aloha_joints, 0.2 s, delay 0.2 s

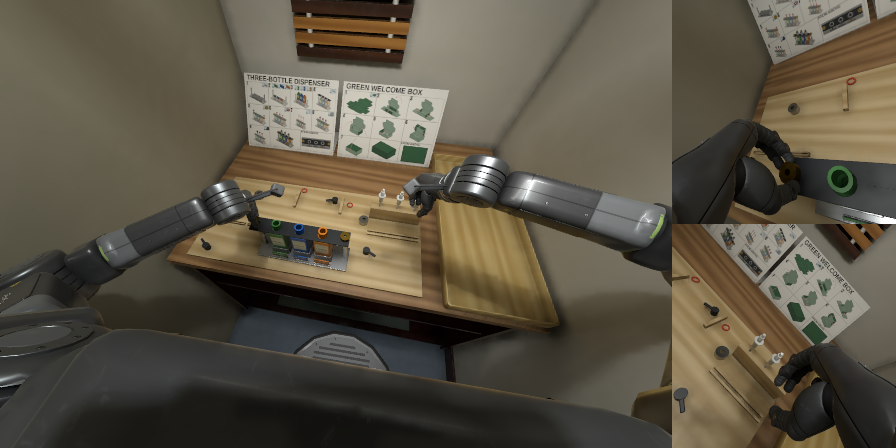R joints 78 49 -88 117 -133 68 -116, 466 -148 228, 0 0 -100, 98 20 0, 24, tips 14 28 124, 24 66 125, 6 67 125, -10 41 66, -22 39 59. L joints 30 58 -46 124 24 -91 82, 409 304 160, 0 -1 -100, -85 -53 0, 20, tips 16 -29 124, 24 -64 125, 7 -65 125, -10 -43 56, -22 -41 51. Torso joints 369. Base. Camera 64 11 690, 56 8 -82, 15 -99 0
[0.518, 1.010, -0.804, 2.166, 0.416, -1.589, 1.436, 0.21, 0.016, -0.029, 0.124, 0.024, -0.064, 0.125, 0.007, -0.065, 0.125, -0.010, -0.043, 0.056, -0.022, -0.041, 0.051, 1.359, 0.856, -1.536, 2.046, -2.329, 1.194, -2.028, 0.25, 0.014, 0.028, 0.124, 0.024, 0.066, 0.125, 0.006, 0.067, 0.125, -0.010, 0.041, 0.066, -0.022, 0.039, 0.059, 0.369, 0.000, 0.000, 0.000]

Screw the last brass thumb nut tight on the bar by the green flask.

[0.527, 1.010, -0.798, 2.173, 0.428, -1.603, 1.432, 0.06, 0.016, -0.039, 0.122, 0.023, -0.060, 0.124, 0.006, -0.060, 0.123, -0.011, -0.044, 0.055, -0.021, -0.041, 0.051, 1.359, 0.856, -1.536, 2.046, -2.329, 1.194, -2.028, 0.25, 0.014, 0.028, 0.124, 0.024, 0.066, 0.125, 0.006, 0.067, 0.125, -0.010, 0.041, 0.066, -0.021, 0.039, 0.059, 0.369, 0.000, 0.000, 0.000]
